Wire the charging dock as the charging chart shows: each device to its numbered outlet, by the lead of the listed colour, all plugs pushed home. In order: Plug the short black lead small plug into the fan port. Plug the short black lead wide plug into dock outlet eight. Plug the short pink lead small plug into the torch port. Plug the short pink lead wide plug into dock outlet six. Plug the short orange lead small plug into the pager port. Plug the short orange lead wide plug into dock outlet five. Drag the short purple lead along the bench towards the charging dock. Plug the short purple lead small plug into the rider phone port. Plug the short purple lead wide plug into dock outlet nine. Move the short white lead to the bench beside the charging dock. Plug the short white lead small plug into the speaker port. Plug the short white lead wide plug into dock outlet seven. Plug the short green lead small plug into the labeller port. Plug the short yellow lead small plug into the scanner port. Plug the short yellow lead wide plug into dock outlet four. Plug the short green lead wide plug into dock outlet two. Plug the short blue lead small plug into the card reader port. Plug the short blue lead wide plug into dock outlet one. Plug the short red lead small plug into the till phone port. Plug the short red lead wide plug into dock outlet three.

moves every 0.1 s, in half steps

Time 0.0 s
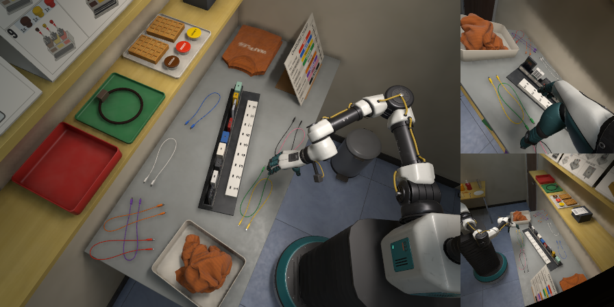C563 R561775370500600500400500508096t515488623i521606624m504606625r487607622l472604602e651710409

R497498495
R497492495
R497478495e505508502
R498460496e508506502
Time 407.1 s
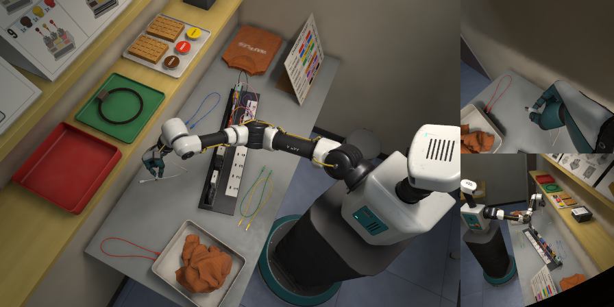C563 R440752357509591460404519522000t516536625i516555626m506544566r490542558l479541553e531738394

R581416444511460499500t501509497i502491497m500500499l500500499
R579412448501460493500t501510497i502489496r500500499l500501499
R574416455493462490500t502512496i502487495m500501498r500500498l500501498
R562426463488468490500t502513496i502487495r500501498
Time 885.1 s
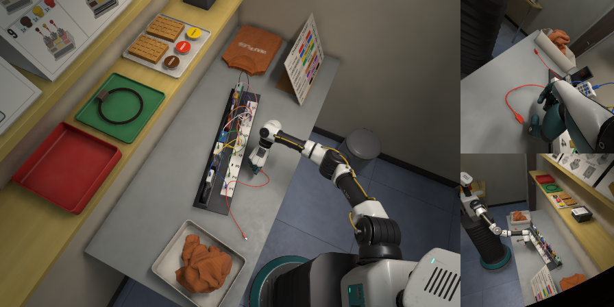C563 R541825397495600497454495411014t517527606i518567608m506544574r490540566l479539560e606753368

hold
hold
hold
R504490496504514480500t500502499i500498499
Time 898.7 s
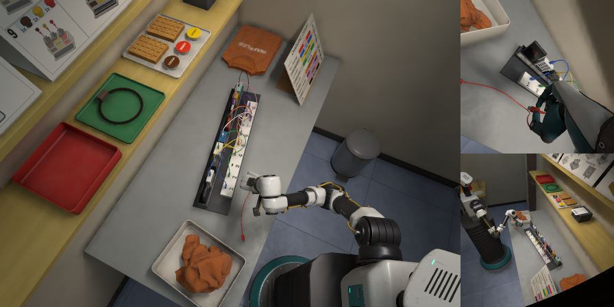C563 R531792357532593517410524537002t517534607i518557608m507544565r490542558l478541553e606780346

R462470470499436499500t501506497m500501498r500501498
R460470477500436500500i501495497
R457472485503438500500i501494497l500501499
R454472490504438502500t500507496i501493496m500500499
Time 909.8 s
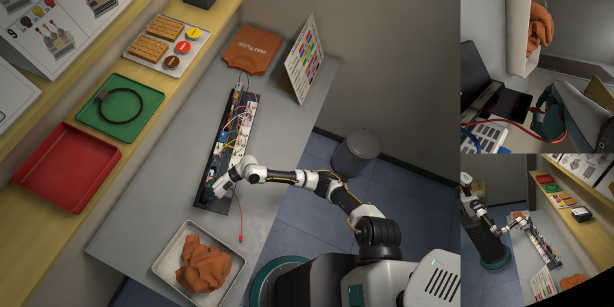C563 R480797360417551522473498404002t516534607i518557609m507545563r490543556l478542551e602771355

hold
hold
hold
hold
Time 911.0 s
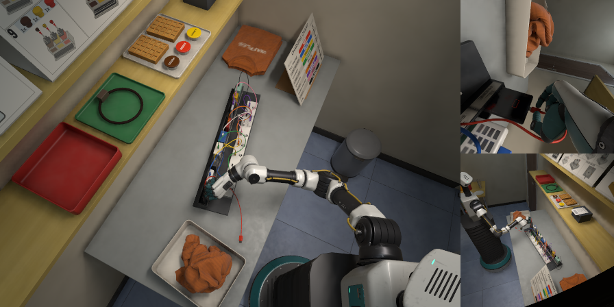C563 R480797360417551522473498404002t516534607i518557609m507545563r490543556l478542551e602771355

hold
hold
hold
hold
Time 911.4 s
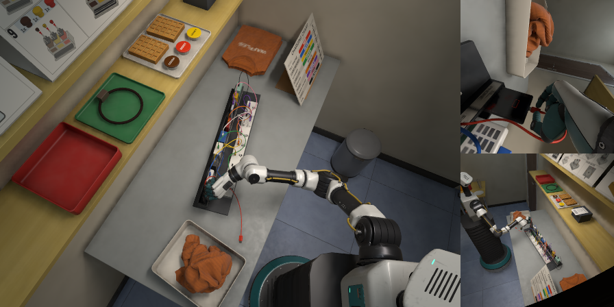C563 R480797360417551522473498404002t516534607i518557609m507545563r490543556l478542551e602771355

hold
hold
hold
hold
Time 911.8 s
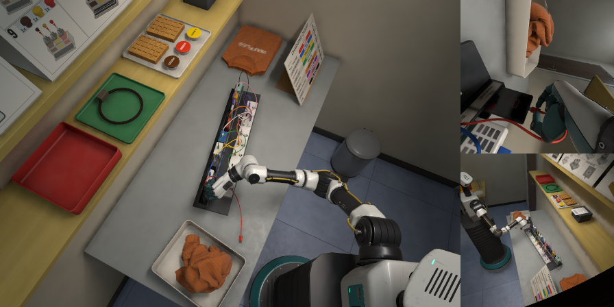C563 R480797360417551522473498404002t516534607i518557609m507545563r490543556l478542551e602771355

hold
hold
hold
hold
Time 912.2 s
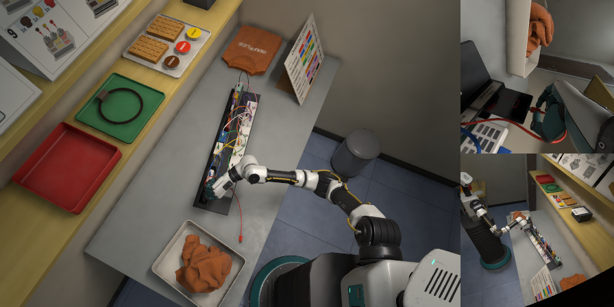C563 R480797360417551522473498404002t516534607i518557609m507545563r490543556l478542551e602771355

hold
hold
hold
hold
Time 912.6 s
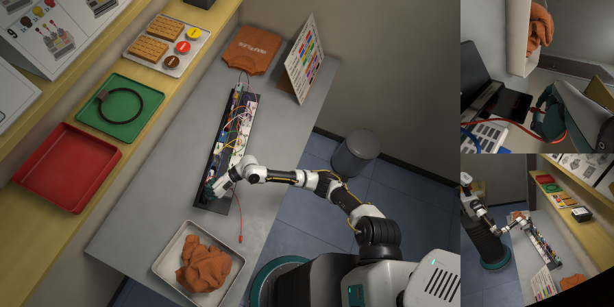C563 R480797360417551522473498404002t516534607i518557609m507545563r490543556l478542551e602771355

R499502499499500501500
hold
R500504500497502500500
R500504500497500500500
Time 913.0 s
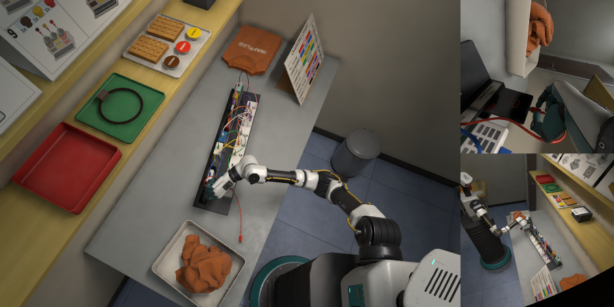C563 R480797360417551522472496404002t516534607i518557609m507545563r490543556l478542551e602771355

R501506499
hold
R500504497501500499500
hold
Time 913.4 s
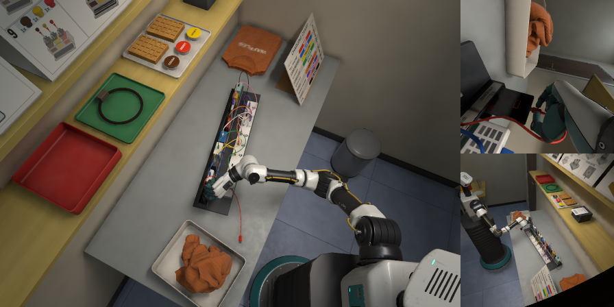C563 R480798360417551522473496404002t516534607i518557609m507545563r490543556l478542551e602771355

hold
hold
hold
hold
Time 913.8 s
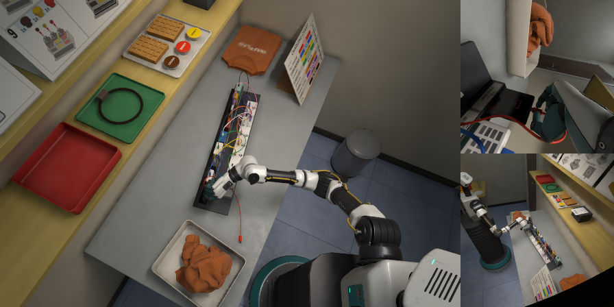C563 R480798360417551522473496404002t516534607i518557608m507545563r490543556l478542551e602771355

hold
hold
hold
hold
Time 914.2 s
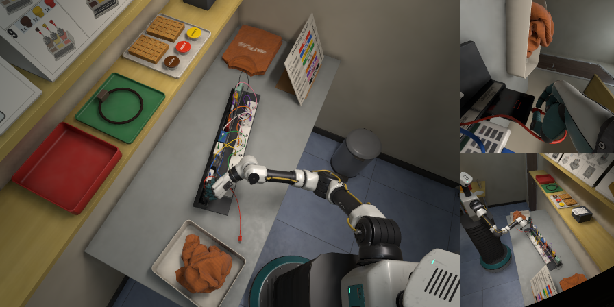C563 R480798360417551522473496404002t517534607i518557608m507545563r490543556l478542551e602771355

hold
hold
hold
hold
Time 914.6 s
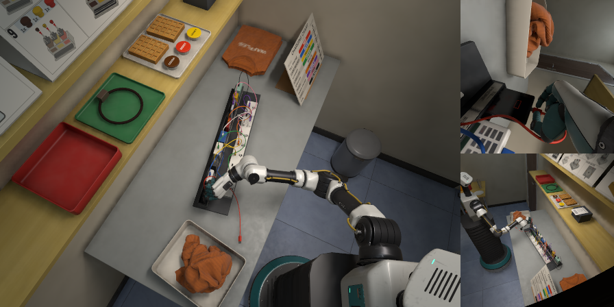C563 R480798360417551522473496404002t517534607i518557608m507545563r490543556l478542551e602771355

hold
hold
hold
hold
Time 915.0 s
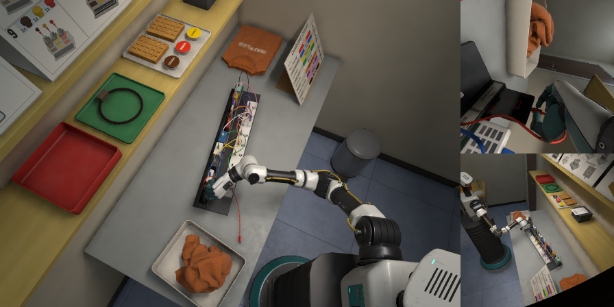C563 R480798360417551522473496404002t516534607i518557608m507545563r490543556l478542551e602771355

hold
hold
hold
hold
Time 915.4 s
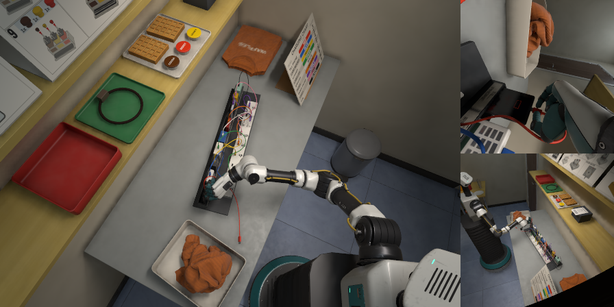C563 R480798360417551522472496404002t516534607i518557608m507545563r490543556l478542551e602771355

hold
hold
hold
hold
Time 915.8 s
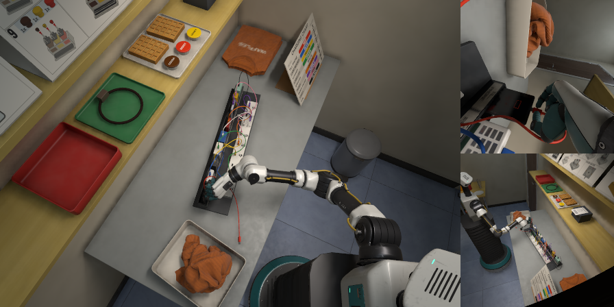C563 R480798360417551522472496404002t516534607i518557608m507545563r490543556l478542551e602771355

hold
hold
hold
hold
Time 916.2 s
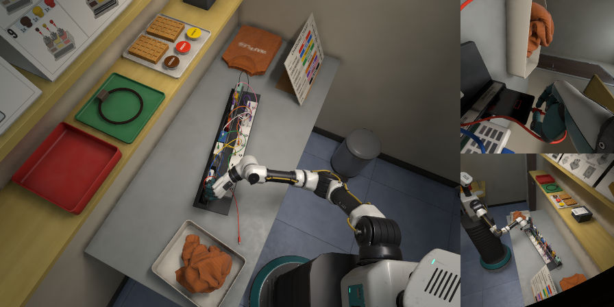C563 R480798360417551522473496404002t516534607i518557608m507545563r490543556l478542551e602771355

hold
hold
hold
hold
